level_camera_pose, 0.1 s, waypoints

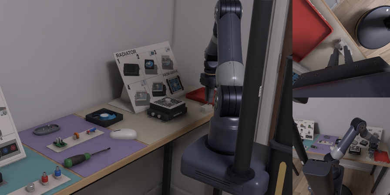R 324 639 1763, 0 100 -1, 45 -1 -89, 18. Base. Camera 692, 1 34 94, 100 -3 0
R581660691500600499545499411018 B500500500

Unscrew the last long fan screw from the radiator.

R575649691500600500515500401019
